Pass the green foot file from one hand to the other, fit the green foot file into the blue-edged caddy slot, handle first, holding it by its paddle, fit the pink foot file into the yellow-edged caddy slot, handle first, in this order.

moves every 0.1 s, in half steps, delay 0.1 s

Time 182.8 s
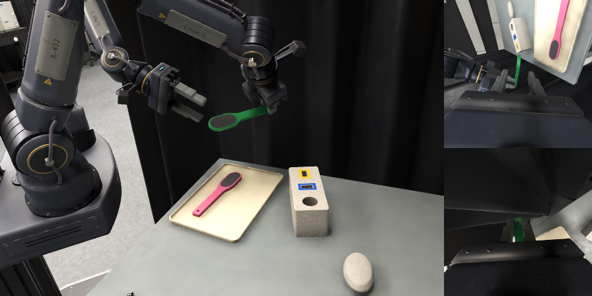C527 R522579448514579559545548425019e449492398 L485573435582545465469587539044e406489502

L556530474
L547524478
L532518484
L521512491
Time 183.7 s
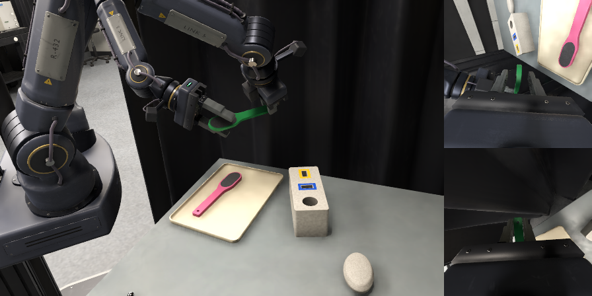C527 R522579448514579559545548425019e448492398 L498581429583544465470587538044e421498495

L497498501500500500460
hold
L499498502500500500467
hold
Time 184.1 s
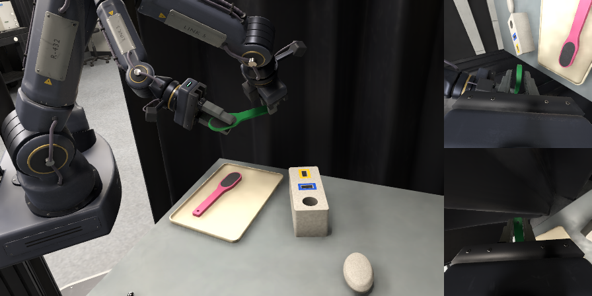C527 R522579448514579559545548425019e448492398 L498581429583544465470587538018e421498495

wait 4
R497498501500500500521
hold
hold
L497498501
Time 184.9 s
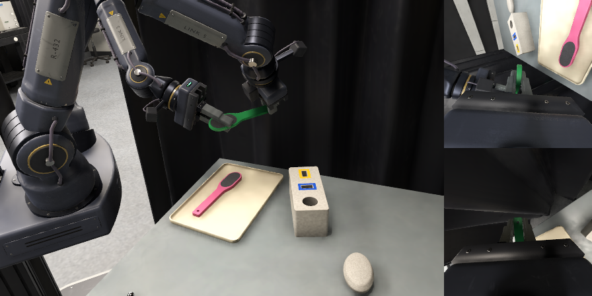C527 R522579448514579560545549425019e449492398 L498581429583544466470587539007e421498495

hold
hold
R496488486500502500500
R496468463499504497500
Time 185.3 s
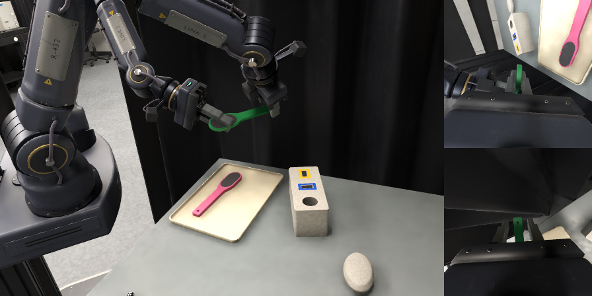C527 R522579448514579560545549425040e448492398 L498581429583544466470587539007e421498495

R501458438495510493522 L501500487
R513464425488520484500 L506502462497498501500e509508464
R524476410484526479500 L512502435490492501500e515514442
R527482396482528478500 L518496416481486505500
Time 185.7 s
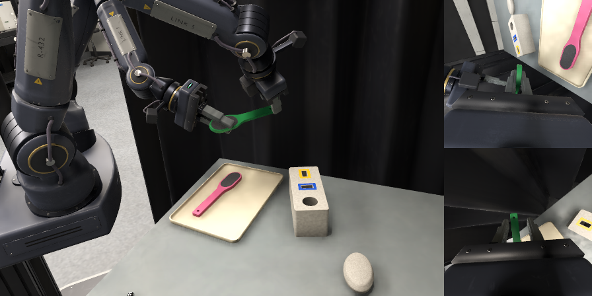C527 R523573437523580555541543420040e442488393 L499581426583544466469587538007e422499492

R529484385484528479500 L525488413475482507500
R525486383486524480500 L526480423472480509500
R522488381487522483500 L525476436470480508500
R520488380488520484500 L526474443467478509500
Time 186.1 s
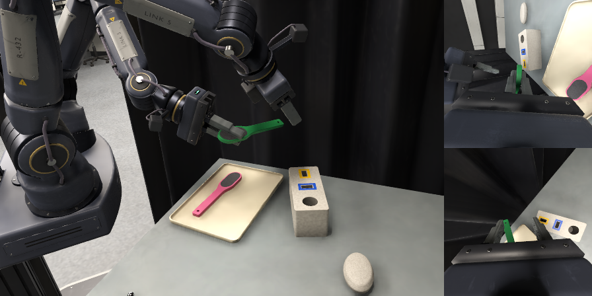C527 R529570415544580541531529409062e434486387 L504580409585543469462590520007e425503479

R519490382489516487500 L526474450468478507500
R518492379491516488500 L527474453469478510500
R517492381493514489500 L528476459469478510500
R517492381493514489500 L528474463470478508500
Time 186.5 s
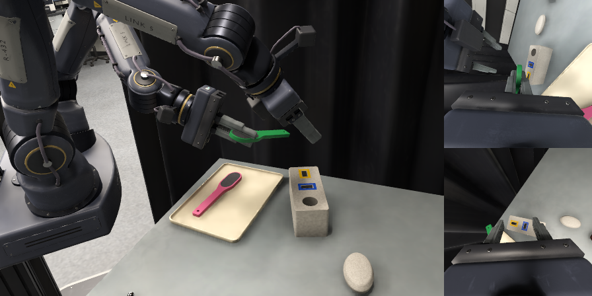C527 R534568390556578528521520404062e432486382 L510575398587542473455589493007e428507472

R515494382493512492500 L528476468468478507500
R515494382493510492500 L528476472468478507500
R513494385 L529476477470478508500
R511496389498504496500 L528476479470478508500
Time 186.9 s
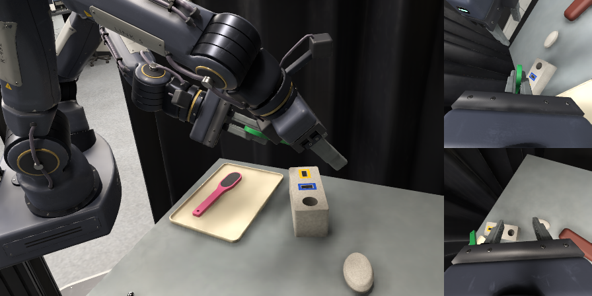C527 R537567365563575520514514402062e435488379 L516570391588542477452581467007e430513466

R507498403498504496500 L528478484469478510500
R505498427 L526480487467478509500
R503496455 L525480493468480507500
R500496477 L524484498470480508500
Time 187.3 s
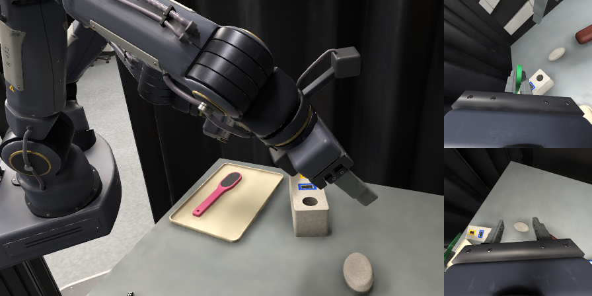C527 R540567345565574518512513402062e442492376 L523566387588544482455568442007e432518462

R499498490 L525484501470478508500
R499498495 L526486503469478510500
L524488507467478509500
L523490513467478509500
